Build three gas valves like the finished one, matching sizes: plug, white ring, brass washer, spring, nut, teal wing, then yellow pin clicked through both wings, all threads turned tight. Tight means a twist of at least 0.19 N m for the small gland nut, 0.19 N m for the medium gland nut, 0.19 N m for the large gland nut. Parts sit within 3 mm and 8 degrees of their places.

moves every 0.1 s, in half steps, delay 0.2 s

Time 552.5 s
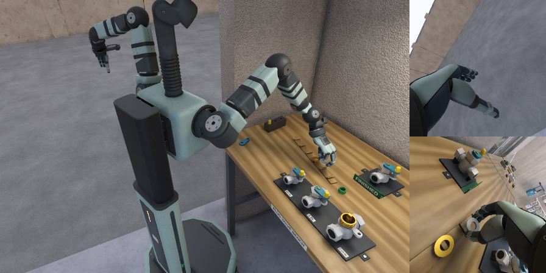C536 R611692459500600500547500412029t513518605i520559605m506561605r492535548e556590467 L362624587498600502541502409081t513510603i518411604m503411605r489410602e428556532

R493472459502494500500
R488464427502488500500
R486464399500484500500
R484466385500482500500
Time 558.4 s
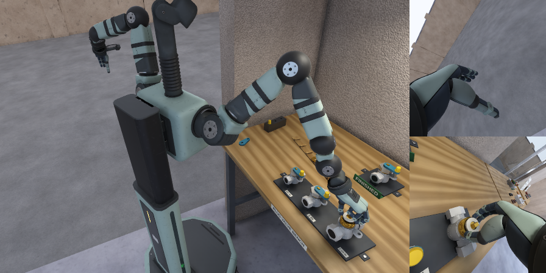C536 R602680381500600502580501440033t513516605i520561605m506561605r492537547e555573422 L362624587498600502541503409081t513510603i518411604m503411605r489410602e429556532

Rt499495500m500510500r500498505
Rm500506500r500498506
Rm500501500r500498506
Rm500498500r500499504
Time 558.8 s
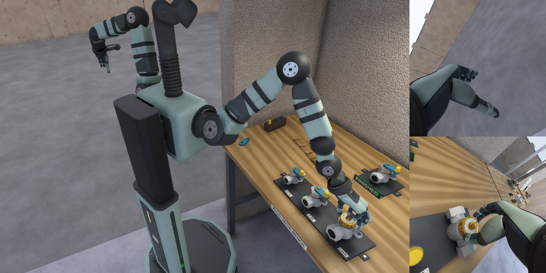C536 R602680381500600502580501440045t513511605i520567605m506570605r492534552e555574422 L362624586498600502541503409081t513510603i518411604m503411605r489410602e429556532

Rr500500503
hold
Rr500500501
hold
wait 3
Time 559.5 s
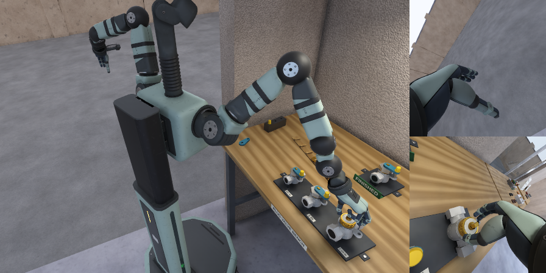C536 R602680381500600502580501440045t513511605i520568605m506568605r492534555e555574422 L362624587498600502541503409081t513510603i518411604m503411605r489410602e429556532

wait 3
R498494502498500500500
R496488503496500501500t500502500i500498500m500498500
R496490503t500505500i500495500m500494500
Rt500508500i500491500m500491500
Rt500511500i500489500m500489500
Rt500501500i500499500m500499500
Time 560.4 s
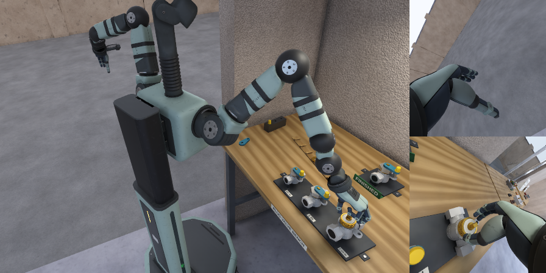C536 R602679382500600500580500440039t513513605i520565605m506565605r492534555e554573424 L362624587498600502541503409081t513510603i518411604m503411605r489410602e429556532

Rt500506499i500497499m500497499r500500499
Rt500501500i500497500m500497500r499500500
Rt500504500i500495500m500495500r499500500
Rt500504500m500496500r500500501
